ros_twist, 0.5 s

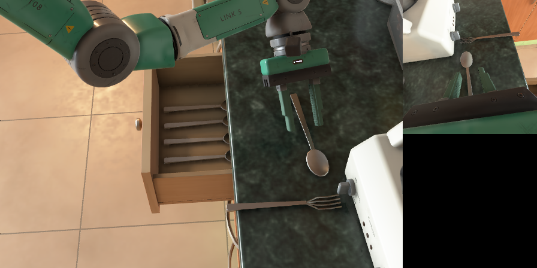R 490 40 220, 12 -73 -68, -99 -16 0, 40. Camera 326 -555 1015, -2 59 -81, 100 -4 -5

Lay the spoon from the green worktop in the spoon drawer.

twist: {linear: {x: 0.008, y: -0.009, z: -0.014}, angular: {x: 0.00, y: 0.00, z: -0.06}}
gripper: {position: 0.040}
